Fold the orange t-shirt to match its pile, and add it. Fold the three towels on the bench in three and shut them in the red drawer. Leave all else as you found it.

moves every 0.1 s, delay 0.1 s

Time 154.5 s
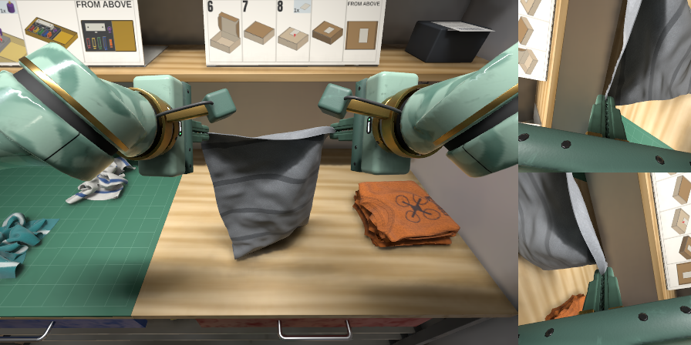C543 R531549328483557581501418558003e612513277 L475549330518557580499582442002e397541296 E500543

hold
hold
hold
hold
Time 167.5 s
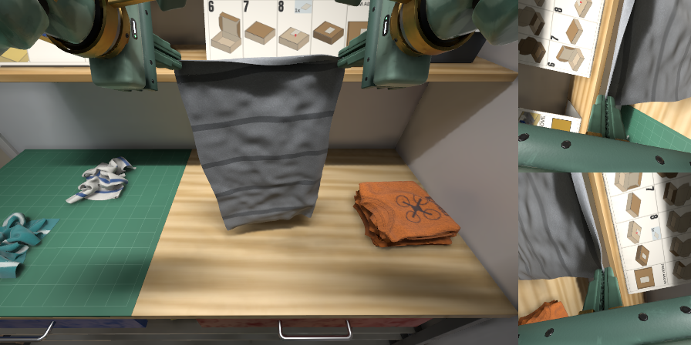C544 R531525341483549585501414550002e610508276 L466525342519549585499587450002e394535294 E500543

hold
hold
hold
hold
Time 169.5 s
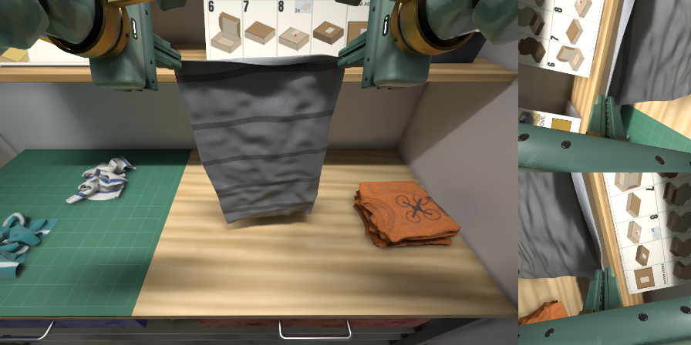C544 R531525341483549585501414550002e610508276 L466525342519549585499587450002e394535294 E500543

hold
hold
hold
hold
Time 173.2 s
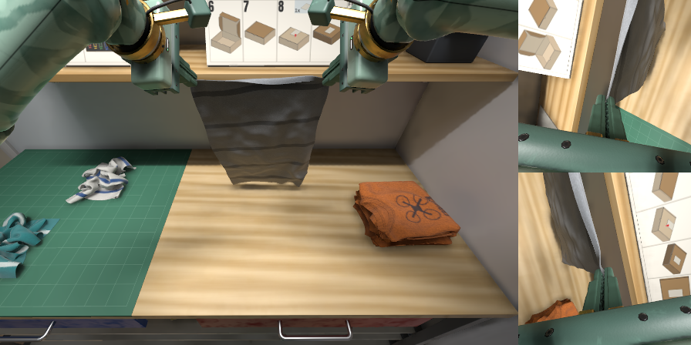C544 R532540354484569571502428570002e605512283 L467540355519568571500572431002e398541297 E500543

R500533458482500500500 L498533459482500500500
R500534458483500500500 L499534458482500500500
R500535459483499500500 L499535458482500500500
R501536459482499500500 L499536458482500500500
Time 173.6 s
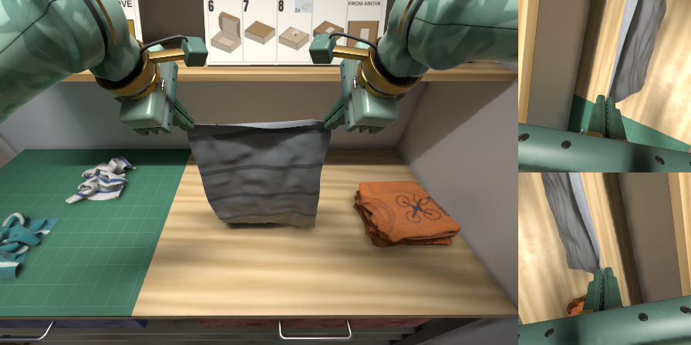C544 R531553337483583553502447585002e608513281 L466554338519583552499553415002e393540293 E500543

R501536460482500500500 L499536460482500500500
R500537460482500500500 L499537460482500500500e493512494
R500538460482500500500 L499538460482500500500
R501538462484500500500 L499538461483501500500
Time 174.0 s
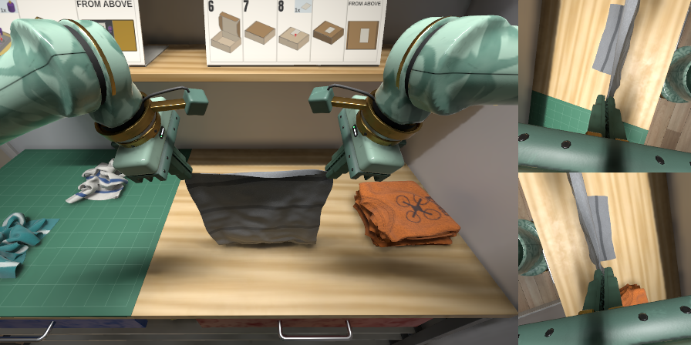C544 R531569320482594530502470595002e610516281 L466569321519593530499531405002e389543290 E500543

R501539463485500500500 L499538462484501500500
R500539464486500500500 L500539464486500500500
R500540465487500500500 L500540465487500500500
R500540466488500500500 L499540466487500500500
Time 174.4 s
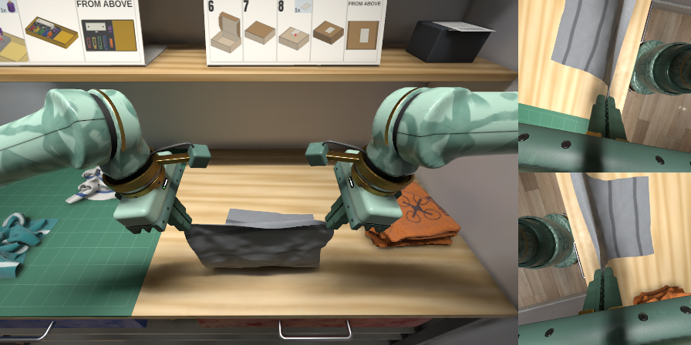C544 R531586304482598509502491600002e611523282 L466586305520598509499509400002e386551287 E500543

R500541467488500501500 L499540467487500500500e497529488
R501540469488500501500 L500540469489500500500
R501540471490500500500 L500539470490500499500
R500539473491500500500e497523504 L500538472491500499500
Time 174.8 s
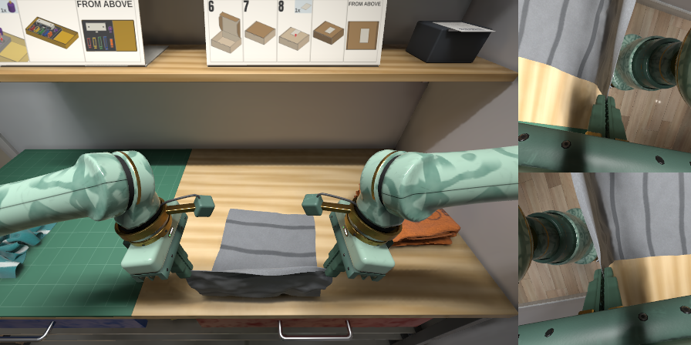C544 R531603291480598492502508600002e612534284 L466603292520598492499492400002e385562282 E500543

R500536475492500500500 L499536476492500500500
R501532480494500500500 L499532480494500500500
R501528484495500500500 L500527484495500500500
R500519489496500501500 L500519489496500500500
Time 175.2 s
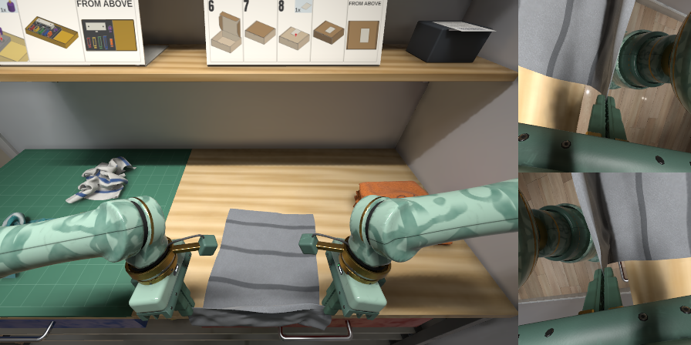C544 R530618280480596481502519598002e611543285 L465618281520596481498480402002e384572276 E500543

R500512493497500500500 L500512493497500500500
R501506497 L500506497
hold
hold
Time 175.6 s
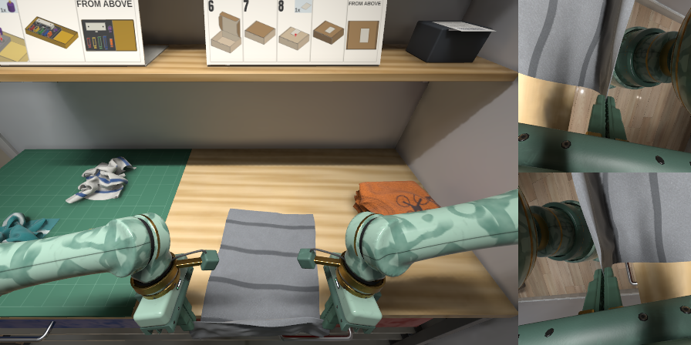C544 R530624277480595477502524597002e610548285 L465624278520595476498476403002e384575274 E500543

hold
hold
R501500503498500500500 L500500504498500500500
R501499507496500500500 L501499509496500501500
R501499511494500499500 L502499516494500502500
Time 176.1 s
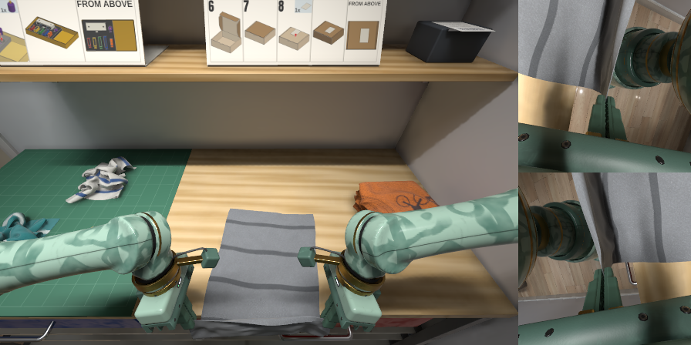C543 R531623278480595475502526597002e610548285 L466623279520595475498474403002e384575274 E500543

R501499514493499498500 L503499520492501502500
R501499515492499498500 L503499521491501502500
R501499514491500499500 L503499520492500502500
R501501514492499499500 L503501520492501502500
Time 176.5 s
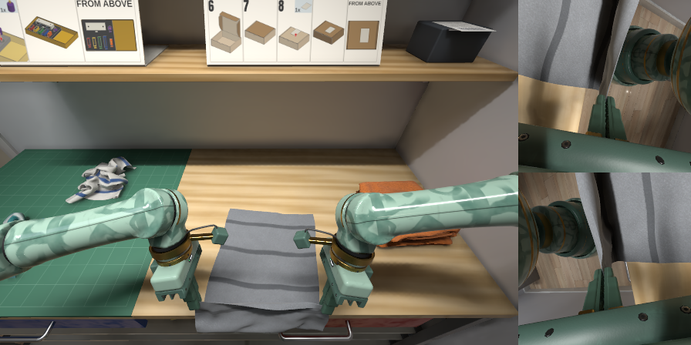C544 R531623283482592465502536593002e608547287 L467623287517591463499463407002e389573280 E500543

R501503514492499498500 L504503520493501502500
R502506514492499497500 L503506521493501503500
R502508513492498497500 L503508520493501503500
R501510512493498497500 L503509519493502503500
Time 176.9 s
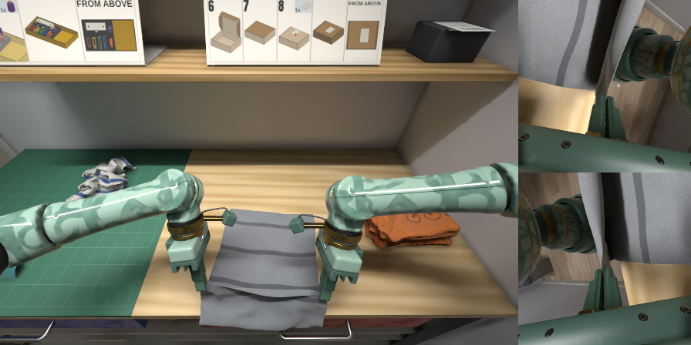C544 R532625289485587453501547588002e603548290 L468625296513587453499453412002e396572287 E500543

R501510512493499497500 L503510517492502503500
R501511512492499497500 L502511517492502503500
R501512512492498498500 L502512517492502503500
R501513511492498498500 L502513516492502502500
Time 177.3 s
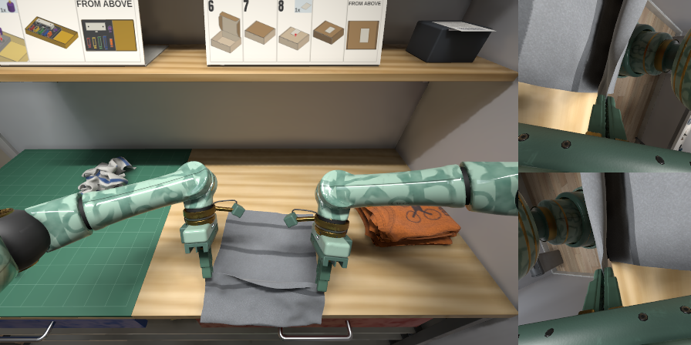C544 R532630295490581443501558582002e596551294 L469630304508581442499442419002e406573292 E500543

R502514510492498497500 L502513516492502503500
R502515509492498497500 L502514515493502503500
R501515509492498497500 L502515514493502503500
R501514507493498498500 L502515511493502502500
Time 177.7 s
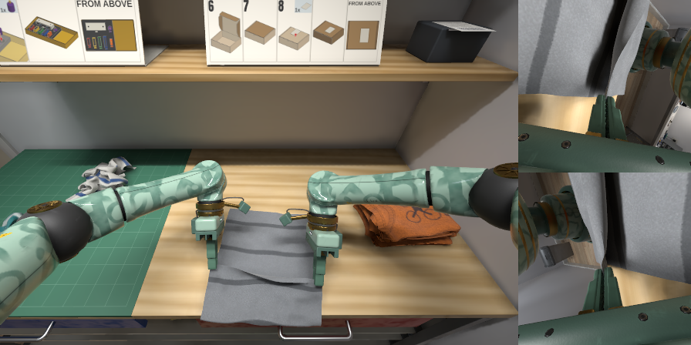C544 R533636299495574433501568574002e587557297 L470636310503573432499432427002e420574297 E500543

R500513506494498498500e480519500 L502513509495502502500
R501510504496498498500e485519498 L501510506496501502500
R501507502497499499500e490514498 L501507504
R500504501 L500504501499501501500
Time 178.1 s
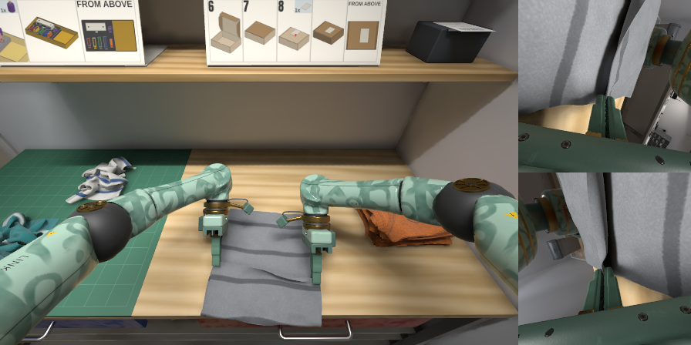C544 R533641302498568427501574568002e578565298 L471641314500567426499426433002e435576298 E500543

hold
L500500499500500500500
hold
hold
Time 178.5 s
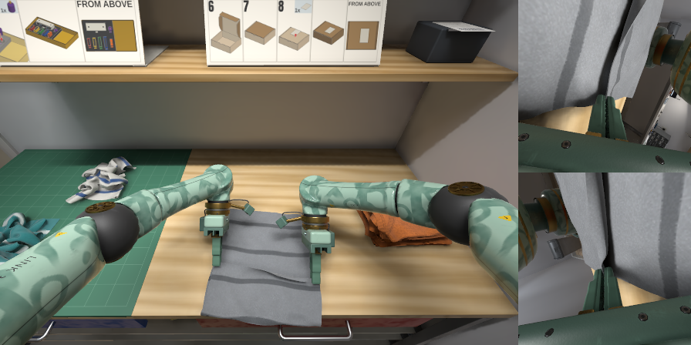C544 R533642302498567426501574567002e577566298 L471642314499567426499426433002e438576298 E500543

hold
R501499503 L500499504
R501498507499500500500 L501499507
R501498508e493506500 L502498509
R501499508e495507499 L501498509
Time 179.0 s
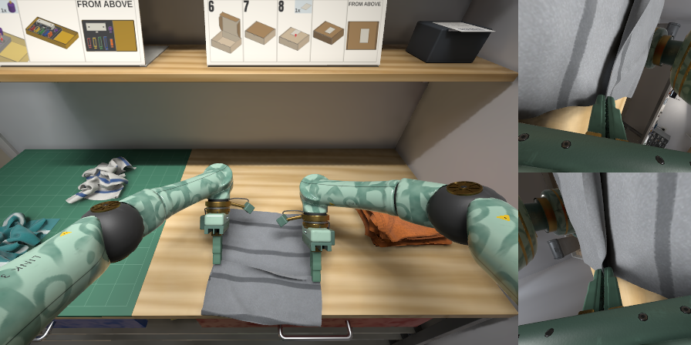C544 R534641304498567426501574567002e576566298 L471642316499567425499425433002e441576298 E500543

R501499508e494505499 L501498510501500500500
R500498507500499500500e493504500 L501499507
R500498504 L501498502e523496497
L500499500e510499499
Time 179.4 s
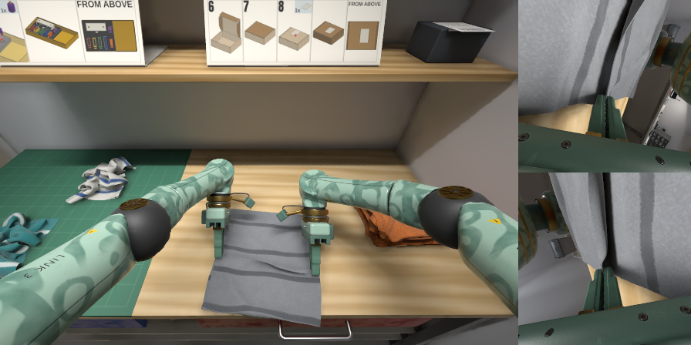C544 R534641307499567425501575567002e573569298 L472641319499567426499426433002e453574297 E500543

R500500500 Le503500500
hold
hold
hold
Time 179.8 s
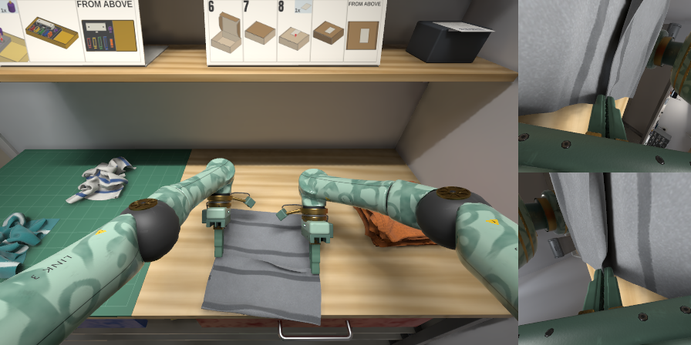C544 R534641308499567425501575567002e573569298 L472641320499567426499426433002e456573297 E500543

hold
R500499500500500500528 L500500499500500500528
hold
hold
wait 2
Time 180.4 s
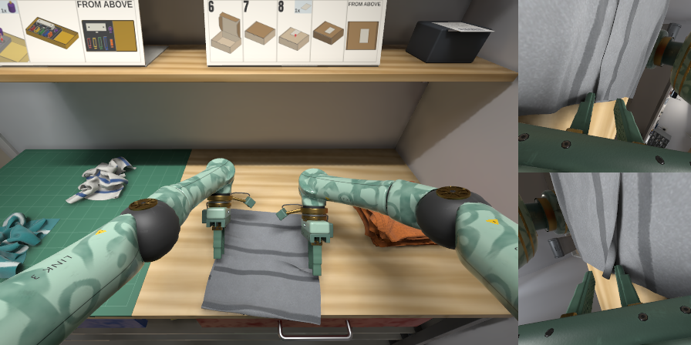C544 R534641308499567425501575567030e573569298 L472641319499567426499426433030e456573297 E500543

R500500499
R500498501501500499500 L500499502501500500500e488501503
R501494505504500499500 L500496506504500500500e466502506
R501489510507500500500 L501491508508500499500e452501506
R501485514509501500500 L501486511513500499500e454497505
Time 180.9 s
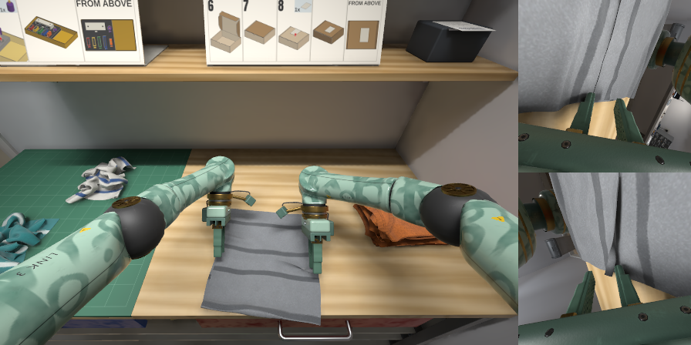C544 R534638310499571429501571571030e575566298 L472639321499571430499430429030e444573299 E500543

R502485517511501500500 L502485514515500500500
R503487518513501500500 L503487515515501499500
R503489519514501500500 L503489516514501499500
R503490519515501500500 L503490517514501499500
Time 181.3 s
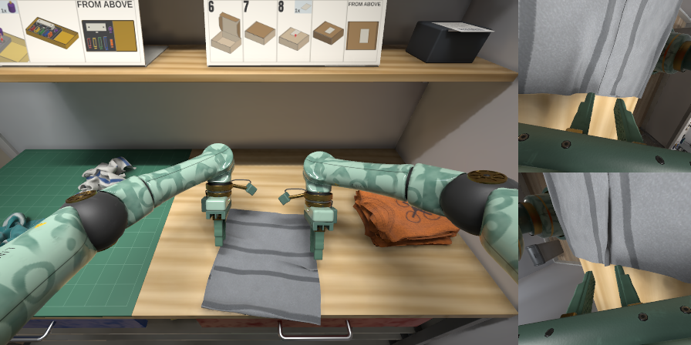C544 R535634317499581441502559581030e579562299 L473634327499584445498445416030e434571300 E500543

R503490520515501499500 L503490518514501499500
R503491521515501499500 L503490518515502499500
R503492522515501500500 L504492518515502500500
R504494522515501500500 L504494519514502500500
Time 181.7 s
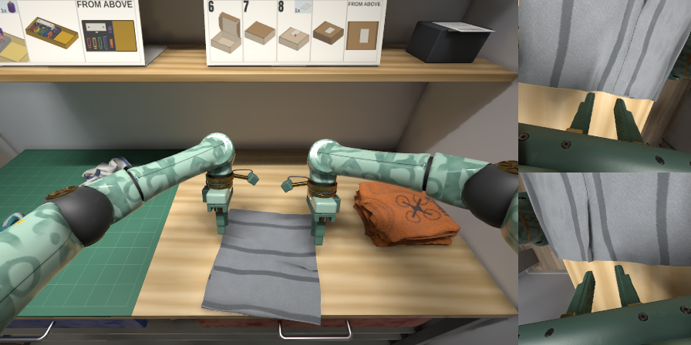C544 R537630326499592460504540592030e585557298 L474630336499593465495465407030e428569300 E500543

R504496523515501500500 L504496521514502499500
R504499525514501499500 L503498523513501499500
R503502528513501499500 L503502524512501499500
R503506530512501500500 L504507526510502499500
